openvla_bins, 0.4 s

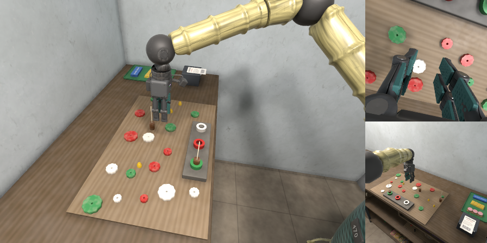R -76 -32 735, -5 78 63, -15 62 -77, 40. Camera 607, 5 -77 -64

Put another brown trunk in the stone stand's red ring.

98 93 167 128 128 128 90
